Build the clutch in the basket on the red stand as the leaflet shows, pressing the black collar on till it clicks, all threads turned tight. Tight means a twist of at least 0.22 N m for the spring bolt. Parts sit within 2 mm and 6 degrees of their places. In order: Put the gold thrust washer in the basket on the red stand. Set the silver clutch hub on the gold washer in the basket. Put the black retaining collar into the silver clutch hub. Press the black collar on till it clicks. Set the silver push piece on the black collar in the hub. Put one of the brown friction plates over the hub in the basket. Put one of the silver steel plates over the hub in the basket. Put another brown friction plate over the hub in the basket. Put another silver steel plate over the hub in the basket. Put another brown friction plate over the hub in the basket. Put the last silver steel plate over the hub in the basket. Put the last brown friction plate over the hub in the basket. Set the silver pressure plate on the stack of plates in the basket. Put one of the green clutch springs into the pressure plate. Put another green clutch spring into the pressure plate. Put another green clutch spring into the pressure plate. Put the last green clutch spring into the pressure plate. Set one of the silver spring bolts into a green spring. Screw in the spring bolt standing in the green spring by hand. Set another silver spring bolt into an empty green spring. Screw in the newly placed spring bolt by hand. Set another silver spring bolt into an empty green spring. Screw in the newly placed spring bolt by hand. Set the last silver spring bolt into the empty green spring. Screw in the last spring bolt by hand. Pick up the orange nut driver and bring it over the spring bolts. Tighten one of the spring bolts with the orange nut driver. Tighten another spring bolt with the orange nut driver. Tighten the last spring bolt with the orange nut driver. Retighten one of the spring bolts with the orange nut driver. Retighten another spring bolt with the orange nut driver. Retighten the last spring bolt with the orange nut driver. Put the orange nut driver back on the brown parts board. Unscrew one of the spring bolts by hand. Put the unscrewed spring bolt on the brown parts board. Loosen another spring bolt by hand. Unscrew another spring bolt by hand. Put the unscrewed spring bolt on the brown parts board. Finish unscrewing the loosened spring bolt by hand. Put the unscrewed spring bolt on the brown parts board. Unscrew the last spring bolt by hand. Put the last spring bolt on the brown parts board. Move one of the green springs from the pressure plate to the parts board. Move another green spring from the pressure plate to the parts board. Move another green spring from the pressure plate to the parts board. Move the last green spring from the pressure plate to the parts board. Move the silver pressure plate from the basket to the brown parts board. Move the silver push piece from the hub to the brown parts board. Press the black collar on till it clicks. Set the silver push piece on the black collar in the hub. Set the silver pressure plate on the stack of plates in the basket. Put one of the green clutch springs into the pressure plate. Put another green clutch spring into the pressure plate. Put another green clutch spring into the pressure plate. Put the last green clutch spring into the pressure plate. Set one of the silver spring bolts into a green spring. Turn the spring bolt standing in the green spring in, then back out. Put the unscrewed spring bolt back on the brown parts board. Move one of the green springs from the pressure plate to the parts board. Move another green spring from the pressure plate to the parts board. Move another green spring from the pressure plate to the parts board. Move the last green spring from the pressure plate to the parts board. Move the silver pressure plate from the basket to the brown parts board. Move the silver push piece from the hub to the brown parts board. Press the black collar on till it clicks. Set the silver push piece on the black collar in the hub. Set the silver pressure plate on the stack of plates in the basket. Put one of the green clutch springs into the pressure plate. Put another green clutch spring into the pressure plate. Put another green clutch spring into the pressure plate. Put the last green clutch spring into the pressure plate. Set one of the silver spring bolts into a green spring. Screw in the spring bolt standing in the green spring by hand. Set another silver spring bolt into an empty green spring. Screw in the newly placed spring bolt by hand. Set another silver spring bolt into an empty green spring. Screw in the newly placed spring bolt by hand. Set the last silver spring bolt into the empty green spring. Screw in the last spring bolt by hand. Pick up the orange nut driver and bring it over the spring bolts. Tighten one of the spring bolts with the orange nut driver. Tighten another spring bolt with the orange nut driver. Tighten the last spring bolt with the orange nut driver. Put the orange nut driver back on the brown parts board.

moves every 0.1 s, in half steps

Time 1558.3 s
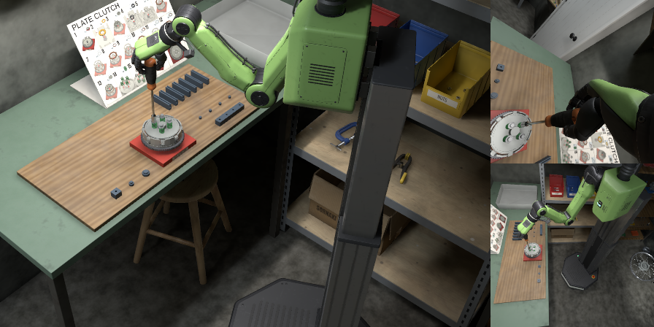C543 R444783657493592538402500482024t514524624i524565626m506560624r490542556e526784637

hold
hold
hold
Rt505524493i497485495m500492497r500501500
hold
hold
